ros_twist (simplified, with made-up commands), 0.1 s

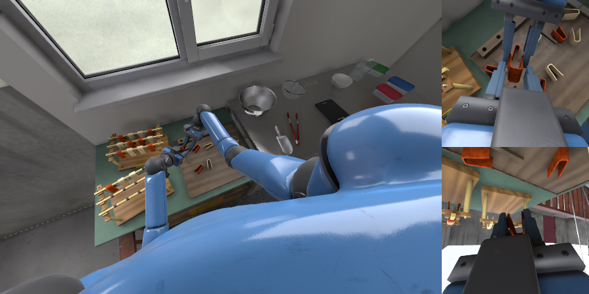R 551 -12 159, -33 63 -71, -78 -60 -17, 29. L 523 15 185, 54 -50 -68, -77 -61 -17, 35. Base. Camera 93 -26 877, 47 -19 -86, -38 -92 0

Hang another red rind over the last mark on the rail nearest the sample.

right_twist: {linear: {x: 0.000, y: 0.000, z: 0.000}, angular: {x: 0.00, y: 0.00, z: 0.00}}
right_gripper: {position: 0.027}
left_twist: {linear: {x: 0.007, y: -0.006, z: -0.006}, angular: {x: 0.00, y: 0.00, z: 0.00}}
left_gripper: {position: 0.035}
cmd_vel: {linear: {x: 0.000, y: 0.000}, angular: {z: 0.00}}
